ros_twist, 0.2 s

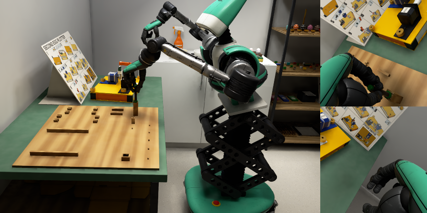R 462 -259 1053, 0 0 -100, 100 9 0, 26, tips 15 26 124, 23 67 126, 6 67 125, -10 41 66, -22 39 60. L 513 305 974, 0 0 -100, -85 53 0, 1, tips 15 -37 124, 24 -51 125, 6 -54 125, -10 -41 63, -21 -40 56. Base. Camera 447 1470 1378, -3 -92 -38, -100 2 3

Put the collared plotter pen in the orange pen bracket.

right_twist: {linear: {x: 0.000, y: 0.000, z: 0.000}, angular: {x: 0.00, y: 0.00, z: 0.00}}
right_gripper: {position: 0.026}
right_thumb: {thumb_x: 0.000, thumb_y: 0.000, thumb_z: 0.000}
right_index: {index_x: 0.000, index_y: 0.000, index_z: 0.000}
right_middle: {middle_x: 0.000, middle_y: 0.000, middle_z: 0.000}
right_ring: {ring_x: 0.000, ring_y: 0.000, ring_z: 0.000}
right_little: {little_x: 0.000, little_y: 0.000, little_z: 0.000}
left_twist: {linear: {x: 0.003, y: -0.002, z: 0.055}, angular: {x: 0.00, y: 0.00, z: 0.00}}
left_gripper: {position: 0.000}
left_thumb: {thumb_x: 0.000, thumb_y: 0.000, thumb_z: 0.000}
left_index: {index_x: 0.000, index_y: 0.000, index_z: 0.000}
left_middle: {middle_x: 0.000, middle_y: 0.000, middle_z: 0.000}
left_ring: {ring_x: 0.000, ring_y: 0.000, ring_z: -0.007}
left_little: {little_x: 0.003, little_y: -0.001, little_z: -0.006}
cmd_vel: {linear: {x: 0.000, y: 0.000}, angular: {z: 0.00}}
